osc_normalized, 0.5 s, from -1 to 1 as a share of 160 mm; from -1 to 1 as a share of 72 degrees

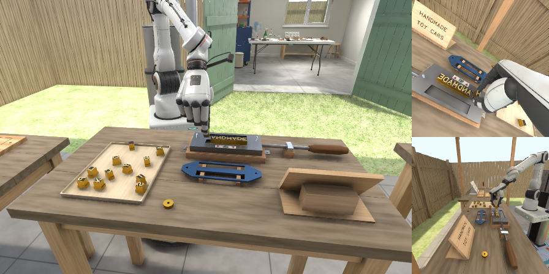R 549 101 946, -1 10 -100, 94 -33 -4, 6, tips 21 47 176, 22 84 178, 9 64 89, -14 60 80, -31 59 72. Base. Camera 1246 -40 1294, -86 17 -47, 20 98 -1

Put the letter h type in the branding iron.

[0.007, 0.006, -0.094, 0.000, 0.000, -0.021, 1.00, 0.000, 0.000, 0.000, 0.000, 0.000, 0.000, 0.000, 0.000, 0.000, 0.000, 0.000, 0.000, 0.000, 0.000, 0.000, 0.000, 0.000, 0.000]
